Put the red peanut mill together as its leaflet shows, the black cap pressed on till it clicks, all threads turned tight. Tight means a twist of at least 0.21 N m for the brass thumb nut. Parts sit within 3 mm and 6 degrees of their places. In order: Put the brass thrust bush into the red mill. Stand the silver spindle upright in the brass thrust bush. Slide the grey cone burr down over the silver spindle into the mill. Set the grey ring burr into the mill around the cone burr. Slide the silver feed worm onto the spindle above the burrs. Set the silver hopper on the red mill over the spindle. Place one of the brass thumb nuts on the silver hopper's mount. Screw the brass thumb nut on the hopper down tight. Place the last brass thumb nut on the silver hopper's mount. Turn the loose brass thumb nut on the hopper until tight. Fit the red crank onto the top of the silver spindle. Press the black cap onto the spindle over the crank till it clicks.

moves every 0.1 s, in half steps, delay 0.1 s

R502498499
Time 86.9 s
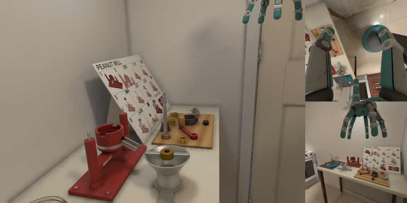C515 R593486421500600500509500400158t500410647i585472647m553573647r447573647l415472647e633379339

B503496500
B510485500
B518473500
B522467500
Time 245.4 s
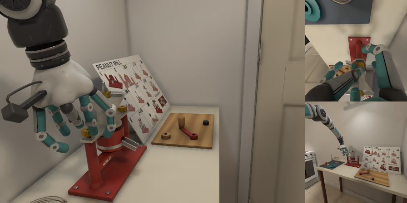C515 R461540347510596525466479592057t500526630i536488647m534546651r478516656l455486647e548438332

R480498538m497495498
R501500541m497495498
R525500532m497496498
R544500517m497496498
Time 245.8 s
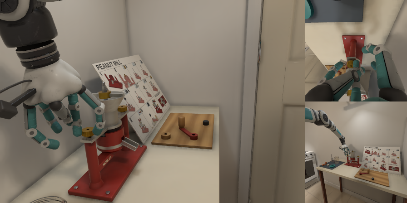C515 R456540352509596525466479592044t500526629i535488647m531542649r494510652l455486647e546444334

R551500498
R554502480
R534498463
R501498462500502500500
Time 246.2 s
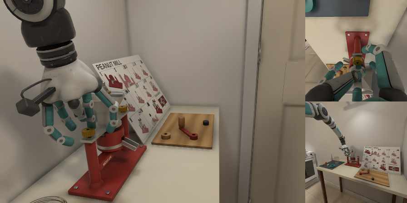C515 R463540353509596525465479591054t500528628i535488647m528538647r488528657l455486647e549433334

R476502476
R464502492
R462500512
R467498526
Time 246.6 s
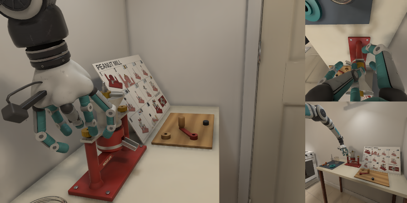C515 R462540347509596525466479592051t500526630i535488647m528538647r480518656l455486647e548438331

R480498538
R500502543
R523500533
R543500519
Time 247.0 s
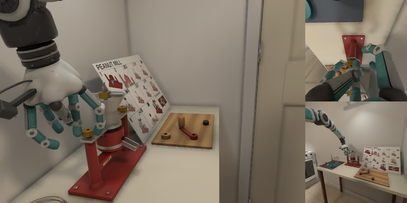C515 R456540352509596525466479592040t500526629i535488647m528538647r494509652l455486647e546443334

R552500499
R559502483
R553502473
R542502472
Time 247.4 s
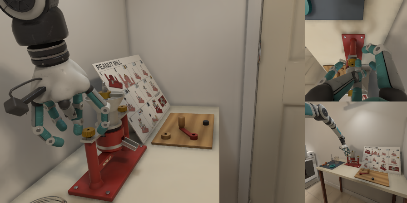C515 R458540352505597525464478591042t500531624i535488647m528538647r501509650l455486647e549433334

R492500488
R464506495
R458506510
R464502526
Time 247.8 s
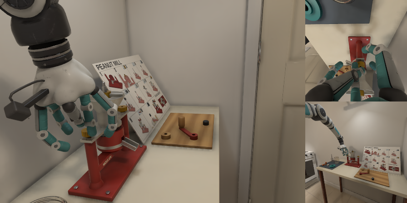C515 R461540347509596525466479592048t500526630i535488647m528538647r482514655l455486647e548438332

R484500540
R504500541
R528498532
R543498516
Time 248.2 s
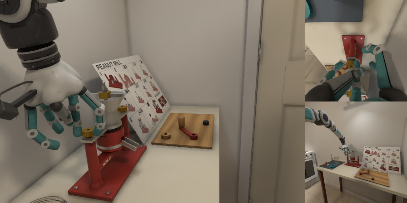C515 R456541352509596525466479592042t500527629i535488647m528538647r494511653l455486647e546444334

R550498496
R544498475
R521498463
R500500463
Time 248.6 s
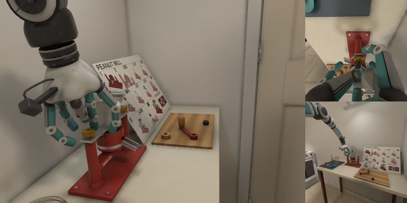C515 R464540353509596525466479592053t500527629i535488647m528538647r487527657l455486647e549433334

R479500476
R465498490
R463498509
R466496525
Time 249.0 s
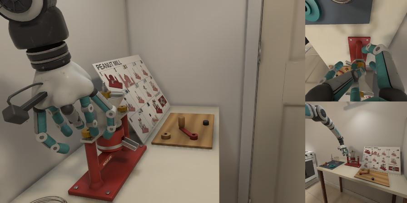C515 R461541347510596525466479592051t500526630i535488647m528538647r477516656l455486647e548438332

R479496537
R497498542
R522500534
R541500523
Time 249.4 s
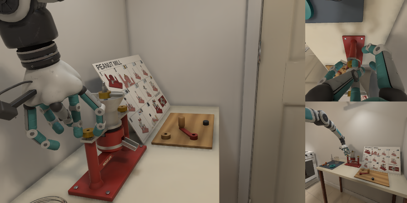C515 R456540352509596525466479592038t500526630i535488647m528538647r495507651l455486647e546444334

R546502516
R547502517
R544502517
R543502516
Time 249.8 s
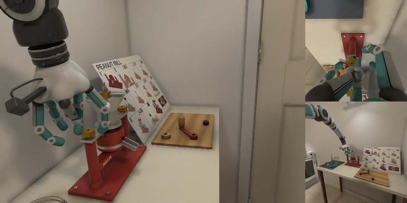C515 R457540354506597525465478591040t500530626i535488647m528538647r501508650l455486647e548435335

hold
hold
R543490516t500497503i491507508m490487508r486513506l514509508
R543480516500508494500i491508508m487483508r483514506l518513508
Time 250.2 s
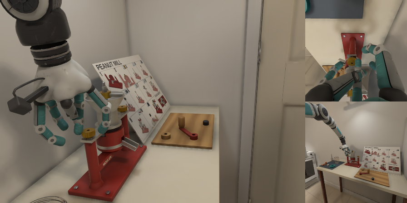C515 R458540354504597525464478591041t500531625i535488647m528538647r502508649l455486647e549434335

R536478511499516508500t500496504r481514506
R500476500498518528500t500496504m492490501r489512502
R489490499499512520500i495502500m496495500r496507501l508503499
Ri498501500r499506500l503501500
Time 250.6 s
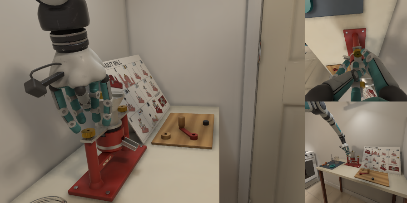C515 R463535356498597524474476594036t500527628i528496655m517523656r487517655l471498655e553425336

R498500501498502501500
Ri499500500r500504500
Rr499504500
hold
